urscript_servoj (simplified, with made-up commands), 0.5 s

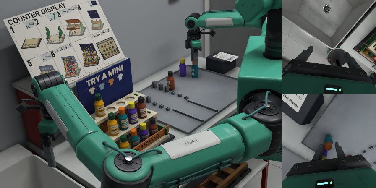R joints 96 90 -102 84 90 -84 148, 459 -712 95, 0 0 -100, -44 90 -1, 40. L joints 98 53 -83 92 -85 103 -140, 617 342 260, 0 0 -100, 0 -100 0, 110. Torso joints 636. Base. Camera 35 1181 939, 32 -83 -46, -94 -32 -8
right: servoj([1.6705, 1.5676, -1.7768, 1.4596, 1.5790, -1.4574, 2.5775])
right: rq_move(161)
left: servoj([1.7107, 0.9259, -1.4508, 1.6027, -1.4789, 1.7989, -2.4493])
left: rq_move(0)
set_torso([0.636])
set_base([0.000, 0.000, 0.0000])

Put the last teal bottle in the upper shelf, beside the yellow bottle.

right: servoj([1.6650, 1.5670, -1.7787, 1.4597, 1.5809, -1.4516, 2.5779])
right: rq_move(254)
set_base([0.000, 0.000, -0.0002])
